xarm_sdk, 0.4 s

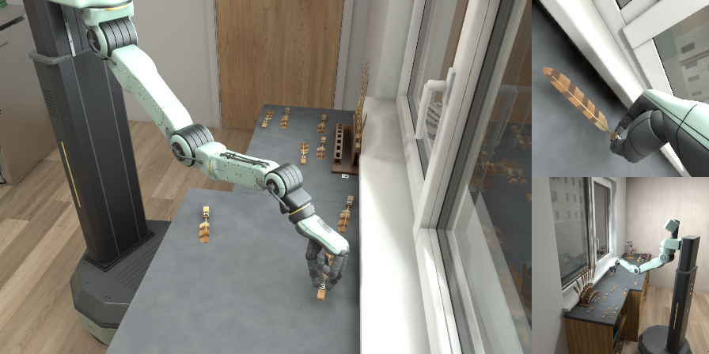R 898 -151 804, 15 -39 -91, 97 24 5, 3, tips 19 39 149, 22 69 150, 8 52 81, -13 49 72. Base. Camera 1212 -868 1643, -46 68 -57, 83 56 1
arm.set_servo_cartesian([898.4, -150.8, 803.6, 176.7, 24.6, 102.7])
arm.set_gripper_position(20)
arm.move_thumb(19.0, 39.0, 148.8)
arm.move_index(21.9, 69.3, 150.2)
arm.move_middle(8.4, 52.4, 80.9)
arm.move_ring(-13.3, 48.5, 72.2)
base.move(0.0, 0.0, 0.0)

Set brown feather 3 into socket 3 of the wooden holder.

arm.set_servo_cartesian([853.2, -97.4, 838.1, 173.2, 20.8, 98.2])
arm.set_gripper_position(4)
arm.move_thumb(21.1, 55.4, 143.5)
arm.move_index(24.3, 53.1, 144.0)
arm.move_middle(8.4, 53.4, 76.0)
arm.move_ring(-13.3, 50.0, 68.2)
